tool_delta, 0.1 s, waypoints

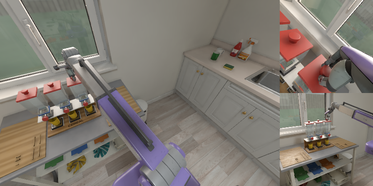R -455 472 614, -5 100 -4, -69 0 72, 20, tips 17 28 122, 24 63 123, 5 62 122, -8 29 64, -17 31 57. Base. Camera 874, 0 71 71, 100 0 0

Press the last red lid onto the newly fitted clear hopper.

R500499510500499501486t503516495i499491498m500497499r500500499l500500501 B501500500
